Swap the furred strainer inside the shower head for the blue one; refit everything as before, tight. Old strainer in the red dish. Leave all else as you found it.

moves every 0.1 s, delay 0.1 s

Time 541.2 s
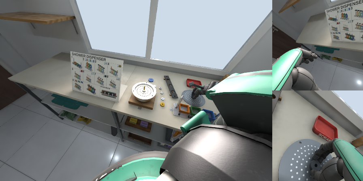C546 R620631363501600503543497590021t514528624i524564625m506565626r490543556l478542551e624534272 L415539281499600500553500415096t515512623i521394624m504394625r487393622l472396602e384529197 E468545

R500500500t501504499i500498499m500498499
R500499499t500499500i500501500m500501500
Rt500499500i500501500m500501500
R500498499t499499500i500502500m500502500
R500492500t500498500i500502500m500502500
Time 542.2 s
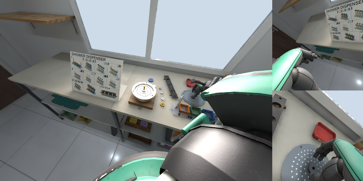C546 R615622363501600503536497593038t514521624i524572625m506574626r490541560l478540554e624530267 L415539280499600500553500415096t515512623i521394624m504394625r487393622l472396602e384529197 E468545

R447481499500486500500m501500499r500501503l500500503
R447482499500486500500r500500502
R447482499500485501500r500500502l500500502
R446482499500485501500
R446482499500486501500r500499501
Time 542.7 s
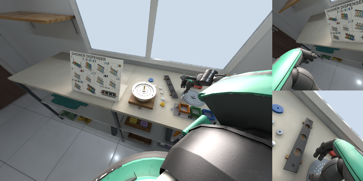C546 R590611362501600503512497599038t515520624i524573625m507574625r490541565l478539559e624528268 L415539280499600500553500415096t515512623i521394624m504394625r487393622l472396602e384529197 E468545

R446482499500486500500e498505515
R446482499500486500500
R447481500500485500500
R447483499499486500500
R446484499499486501500
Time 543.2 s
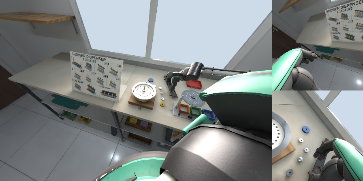C546 R563602362500600503487497599038t515520624i524573625m507574625r490540566l478539559e623529276 L415539281499600500553500415096t515512623i521394624m504394625r487393622l472396602e384529197 E468545

R445485499500486501500
R445486499500485501500
R445490499500486500500
R447496499500486500500
R456508499500486500500
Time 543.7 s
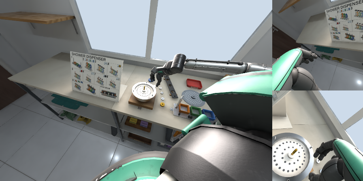C546 R535595361499600502463498593038t515520624i524573625m507574625r490540566l478539559e617531293 L415539280499600500553500415096t515512623i521394624m504394625r487393622l472396602e384529197 E468545

R468519499500486501500
R484528499501486501500
R495531500501486500500
R501532500500486500500
R501529500500487500500
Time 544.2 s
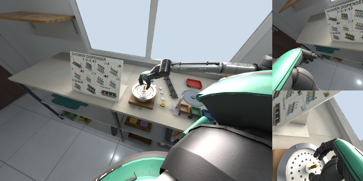C546 R521605361499600502441498581038t515520624i524573625m507574625r490540566l478539559e610534303 L415539280499600500553500415096t515512623i521394624m504394625r487393622l472396602e384529197 E468545

R501519499500492501500
R501507500
hold
R501499500500500500500
hold
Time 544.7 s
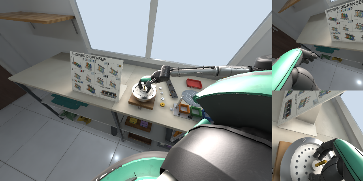C546 R521613361498600502432497573039t515520624i524573625m507574625r490540566l478539559e609535304 L415539280499600500553500415096t515512623i521394624m504394625r487393622l472396602e384529197 E468545

hold
hold
hold
Rt500504500i499497500m500497500
R500500500t500505500i499495500m500496500
Rt500505500m500496500
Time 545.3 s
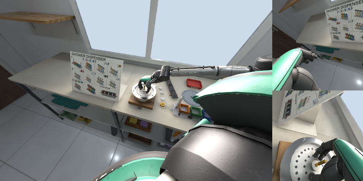C546 R521613361498600502432497573037t515521624i524572625m507573625r490540566l478539559e609535304 L415539280499600500553500415096t515512623i521394624m504394625r487393622l472396602e384529197 E468545

Rt500505500i500496500m500496500
Rt500504500i500496500m500496500
Rt500505500i500496500m500496500
Rt500505500i500496500m500496500
Rt500505500i500495500m500496500
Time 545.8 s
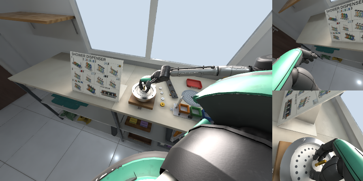C546 R521613361498600502432497573023t515528625i523565625m507567625r490540566l478539559e609535304 L415539280499600500553500415096t515512623i521394624m504394625r487393622l472396602e384529197 E468545

R500500500t500501500i500499500m499500500
Rt500506498i500498499m500498499
Rt501512496i499496498m500495498r500500497l501500497
Rt501515495i499494498m500493497
Rt501513496r500500497
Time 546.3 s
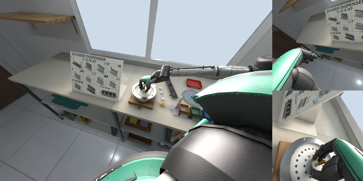C546 R521613361498600502432497573019t515531624i524563625m506566625r490540565l478539559e609535304 L415539280499600500553500415096t515512623i521394624m504394625r487393622l472396602e384529197 E468545

Ri499493498m500492497r500500497l501501498
Rl501501498
Rr500500497l500500498
Rr500500497l500500498
hold
Rt501513496r500501498l500501498
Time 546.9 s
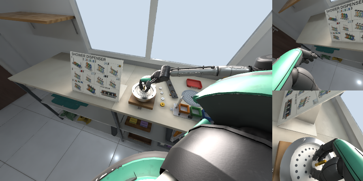C546 R521613361498600502432497573018t515531624i524563625m507565625r490540559l479540553e609535304 L415539280499600500553500415096t515512623i521394624m504394625r487393622l472396602e384529197 E468545

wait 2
R500489500r499501499l500501499
R500478500
R500472500
R500473500r500501499
R499472500
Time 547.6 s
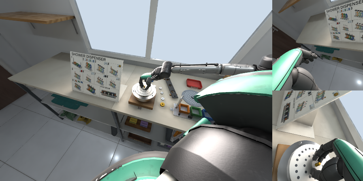C546 R521606361498600502432497573018t515531624i524563625m507565625r490541557l478542551e610534302 L415539280499600500553500415096t515512623i521394624m504394625r487393622l472396602e384529197 E468545

R504474501500501500500
R522480505500507500500
R544487511500514500500e517497473 Le501500500
R557493513500519500500
R559496513500519500500
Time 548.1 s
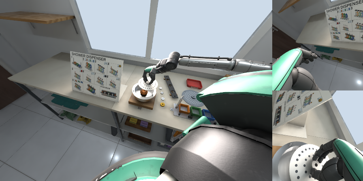C546 R530595363498600502439497579018t515531624i524563625m507565625r490542556l478542551e615531295 L415539280499600500553500415096t515512623i521394624m504394625r487393622l472396602e385529197 E468545

R558500513500519499500
R557505513500519499500e511498474
R557510513500519500500
R556513513500519500500
R557517511500519500500
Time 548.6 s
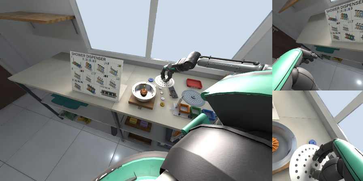C546 R559596369499600503468497595018t515531624i524563625m507565625r490542556l478542551e621530281 L415539280499600500553500415096t515512623i521394624m504394625r487393622l472396602e384528197 E468545

R556518510500519499500
R555520504500519499500e504501486
R555520497500519499500e504502484
R554520489500519500500e504500482
R554520485500519500500e504500480
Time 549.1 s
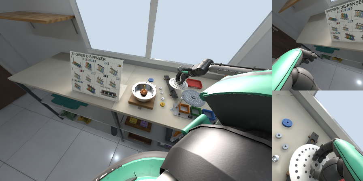C546 R587605373500600503501497600018t515531624i524563625m507565625r490542556l478542551e623529274 L415539280499600500553500415096t515512623i521394624m504394625r487393622l472396602e384528197 E468545

R553520483500519500500
R552521483500519499500
R547523485500519499500
R540526487500518500500
R524518492500511500500
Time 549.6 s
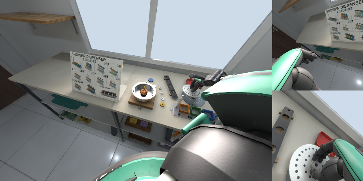C546 R613616365501600503534497594018t515531624i524563625m507565625r490542556l478542551e624530267 L415539280499600500553500415096t515512623i521394624m504394625r487393622l472396602e384529197 E468545

R509507497
hold
hold
hold
hold
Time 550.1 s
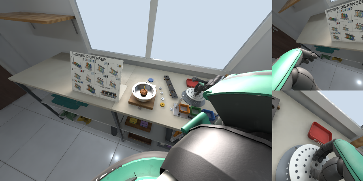C546 R620621363501600503543497590018t515531624i524563625m507565625r490542556l478542551e625532266 L415539280499600500553500415096t515512623i521394624m504394625r487393622l472396602e384528197 E468545

R500509499
R501517498
R501519498
R501514499
R499507500
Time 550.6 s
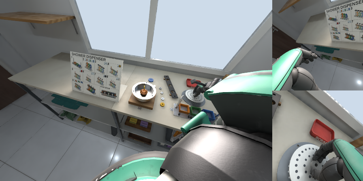C546 R620626362501600503543497590018t515531624i524563625m507565625r490542556l478542551e624533268 L415539280499600500553500415096t515512623i521394624m504394625r487393622l472396602e384529197 E468545

R499502500
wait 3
Rt500512496r500501499
Rt500509498i499495499m500494498
Rt500503499i500498499m500498499r500501500
R500499500t500499500i500501500m500501500r500499500
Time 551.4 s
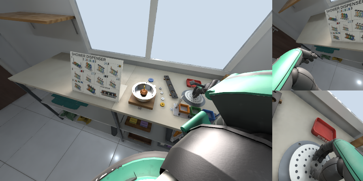C546 R620628363501600503543497590018t515531624i524563625m507565625r490543556l478542551e624534269 L415539280499600500553500415096t515512623i521394624m504394625r487393622l472396602e384529197 E468545

Rt500499500i500502500m500502500
R500498501t500499500i500502500m500502500
R500492501t500498500i500503500m500502500
R497485500t500494500i500506500m500505500r500500502l500499501e501499492
R483479500500499500500t500488500i500511500m500511500r500500504l500500503
R466475500500498500500t500484500i500515500m500515500r500501505l500498505
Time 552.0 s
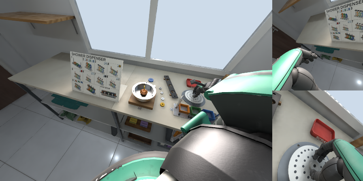C546 R619625363501600503543497590027t515527624i524567625m507569625r490542556l478542551e624533268 L415539280499600500553500415096t515512623i521394624m504394625r487393622l472396602e384528197 E468545

R453476500500497500500t500484500i500516500m500515500r500499506l500499503
R448479499500496500500m500508500r500500504l501498504
R446482500499496500500
R445483500499496500500r500500502l501499503e498504515
R445483500500496500500
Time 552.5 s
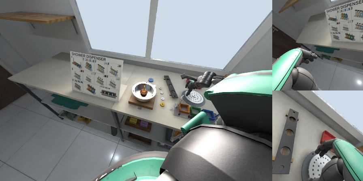C546 R598614362501600503538497592064t515508624i524586625m507586625r490541564l479539558e624532268 L415539280499600500553500415096t515512623i521394624m504394625r487393622l472396602e384528197 E468545

R446483499500496500500
R446483499500496501500r500499501
R445482500500496501500
R445482500500496500500
R446482500499496500500
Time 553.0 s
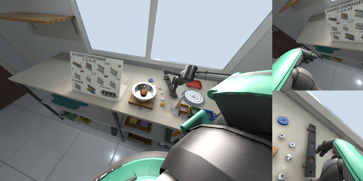C546 R570606362501600503532497595065t515507624i524587625m507586625r490540566l479539559e622533280 L415539281499600500553500415096t515512623i521394624m504394625r487393622l472396602e384529197 E468545

R446483500499496500500
R446482500500496500500
R445483499500496500500
R445485499500496501500
R445493499500496501500
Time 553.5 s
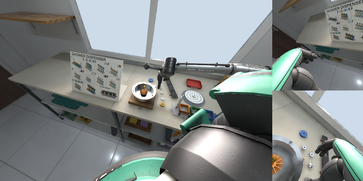C546 R543597362501600503525497597065t515507624i524587625m507586625r490540566l479539559e612533300 L415539280499600500553500415096t515512623i521394624m504394625r487393622l472396602e384529197 E468545

R448502500500496500500
R465516499500496500500e472499527
R484528500500496500500
R498534500500497500500
R501535499500496500500
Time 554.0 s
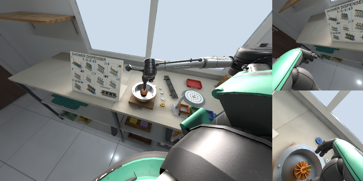C546 R522601361501600503519497598065t515507624i524587625m507586625r490540566l479539559e599533315 L415539281499600500553500415096t515512623i521394624m504394625r487393622l472396602e385529197 E468545

R502533499500496501500
R501530499500496501500
R500519500
R500508500
hold
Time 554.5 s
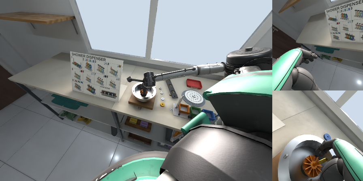C546 R522616361500600502513498599065t515507624i524587625m507586625r490540566l479539559e597537316 L415539281499600500553500415096t515512623i521394624m504394625r487393622l472396602e384529197 E468545

hold
hold
R500498500t500506500i500494500m499495500
hold
Rt500505500i500494500m500495500
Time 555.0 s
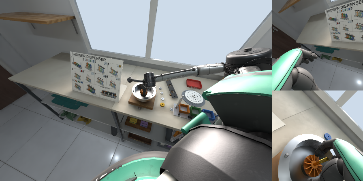C546 R522616361500600502513498599059t515510624i524584625m506584625r490540566l479539559e597537316 L415539281499600500553500415096t515512623i521394624m504394625r487393622l472396602e384529197 E468545

Rt500504500i500495500m500495500
Rt500504500i500495500m500495500
Rt500504500i500495500m500495500
Rt500504500i500496500m500495500
Rt500504500i500496500m500495500
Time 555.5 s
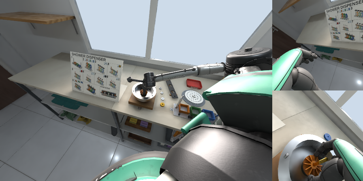C546 R522616361500600502513498599046t515515624i524576625m506577625r490540566l479539559e597537316 L415539281499600500553500415096t515512623i521394624m504394625r487393622l472396602e384529197 E468545

Rt500504500i500496500m500495500
Rt500499500i500496500m500501500
Ri500495500
Ri500495500
Ri500495500
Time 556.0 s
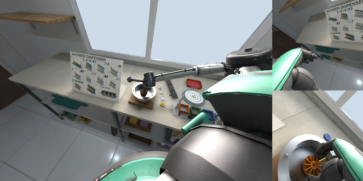C546 R522616361500600502513498599044t515515624i524572626m506575625r490540566l479539559e597537316 L415539281499600500553500415096t515512623i521394624m504394625r487393622l472396602e384529197 E468545

Ri500494500
Ri500493500
Ri499492499
Ri499491499
Ri499490499
Rt501503500i499495499m500499500
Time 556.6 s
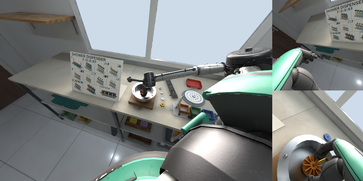C546 R522616362500600503513497599043t514515624i524569626m506576625r490540566l479539559e597537316 L415539281499600500553500415096t515512623i521394624m504394625r487393622l472396602e384529197 E468545

Rt501509499i499493498m500497499r500500499
Rt502514498i499491497m500494498r500500497l500500498
Rt502516498i498489497m500494499l501500497
R499498499r500500497
R499488499m500495499r500500497l501501497
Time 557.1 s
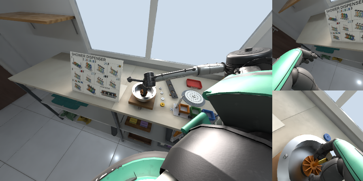C546 R522616362500600503513497599038t514518624i524569626m506573625r490540563l479539557e597537316 L415539281499600500553500415096t515512623i521394624m504394625r487393622l472396602e384529197 E468545

R499475499r500500497
R499467499r500500497l500500498
R499466499t501511498i499489497m500496499r500500497l500500498
R499467499t502513498i499488497l500500498
R497468499r500501498l500501498
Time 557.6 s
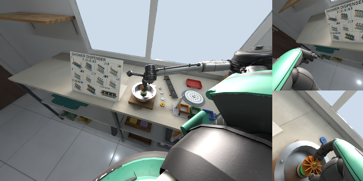C546 R522605361500600503513497599037t514519624i524570626m507573625r491540559l479539554e599535314 L415539280499600500553500415096t515512623i521394624m504394625r487393622l472396602e384529197 E468545

R483474496
R469482493t501510498i499490497m499497499r499501499l500501499e477493519
R459496491t501509498r499501499l500501499e464495526
R459507492t501508499i499491498m500498499e461498525
R470522494r500501499l500501499
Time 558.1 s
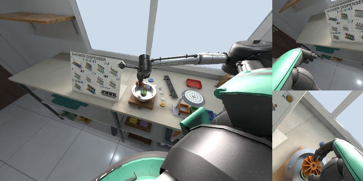C546 R512594359500600503513497599038t514518624i524568626m506572625r490541557l479541551e593531320 L415539281499600500553500415096t515512623i521394624m504394625r487393622l472396602e384529197 E468545

R484529497t501510499r500502499
R495522498
hold
hold
hold
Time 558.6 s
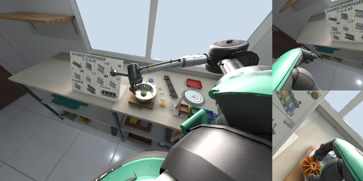C546 R503603357500600502513498599038t514518624i524568626m507572624r490543556l478542551e583534325 L415539280499600500553500415096t515512623i521394624m504394625r487393622l472396602e384528197 E468545

hold
R500500500
hold
R500500501
R500500501
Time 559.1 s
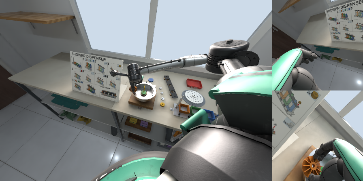C546 R503603357500600502513498599038t514518624i524568626m507572624r490543556l478542551e583534325 L415539280499600500553500415096t515512623i521394624m504394625r487393622l472396602e384528197 E468545

hold
hold
R501501500
R502502501
R502505501
R501507500
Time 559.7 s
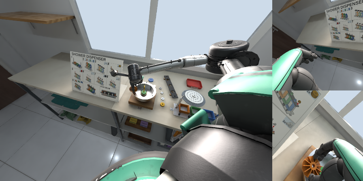C546 R504604358500600502513498599038t514518624i524568626m507572624r490543556l478542551e584534325 L415539280499600500553500415096t515512623i521394624m504394625r487393622l472396602e384528197 E468545

R500508500
R500507500
R500504500
hold
hold
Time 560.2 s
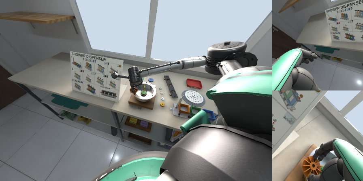C546 R504607358500600502513498599038t514518624i524568626m507572624r490543556l478542551e583535325 L415539280499600500553500415096t515512623i521394624m504394625r487393622l472396602e384528197 E468545

R500505500
R500509500
R500508499
hold
hold
hold
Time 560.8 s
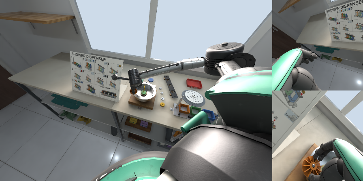C546 R504610358500600503513498599038t514518624i524568626m507572624r490543556l478542551e583536325 L415539280499600500553500415096t515512623i521394624m504394625r487393622l472396602e384528197 E468545

Rt501509499i499492498
Rt501505499i499498499m499502500r500499502l500499501
Rt501497500i499508500m500508501r500499504l501499503
Rt501492500i500515499m500512501r500497507l501498507
Rt500490500i500516499r500498508l500499505
Rt500491500r500499505
Rt500493500i500503500r500500502l500500502
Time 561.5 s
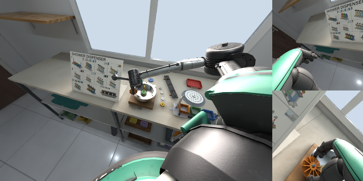C546 R504610358500600502513498599055t515513624i524582625m507583625r490540563l479540556e583536325 L415539280499600500553500415096t515512623i521394624m504394625r487393622l472396602e384528197 E468545

Rt500498500r500500501
Rt500501500r500500501
R500499500l500500501
R500497500
R500492500t500501500
R501484500
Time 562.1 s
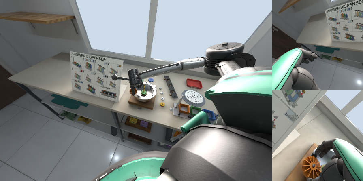C546 R504609357500600502513498599062t515508624i524585625m507585625r490540566l478540559e583536325 L415539280499600500553500415096t515512623i521394624m504394625r487393622l472396602e384528197 E468545

R506470501l501499501e508487496
R513461503
R528468506
R540485507
R538505506499500500500
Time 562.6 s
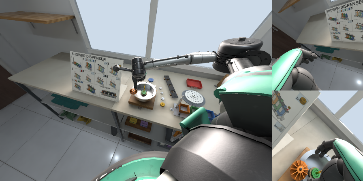C546 R509596359500600503513497599062t515508624i524585625m507585625r490540566l479539560e590531321 L415539280499600500553500415096t515512623i521394624m504394625r487393622l472396602e385528197 E468545

R527519505
R514528503499500499500
R505530501
R499530500
R499530500
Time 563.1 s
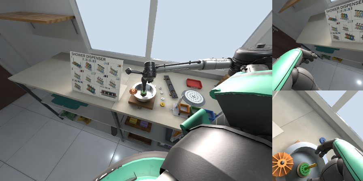C546 R521604361501600501513499599062t515508624i524585625m507585625r490540566l479539560e599534315 L415539280499600500553500415096t515512623i521394624m504394625r487393622l472396602e384528197 E468545

R501530499499500500500
R501528499
R500518500
R500507500
hold
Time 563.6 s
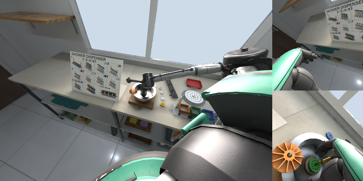C546 R521618361501600500513500599062t515508624i524585625m507585625r490540566l479539560e595537317 L415539280499600500553500415096t515512623i521394624m504394625r487393622l472396602e384528197 E468545

hold
hold
hold
R499500501t500504500i500497500m500497500
R499500502t500506500i500495500m500495500
Ri500495500m500495500e498495502
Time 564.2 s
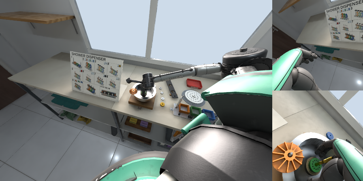C546 R521618361500600500513500599058t515510624i524583625m507583625r490540566l479539560e595538317 L415539280499600500553500415096t515512623i521394624m504394625r487393622l472396602e384528197 E468545

Rt500505500i500495500m500495500
Rt500504500i500495500m500495500
Rt500504500i500495500m500495500
Rt500504500i500495500m500495500
Rt500504500i500495500m500495500
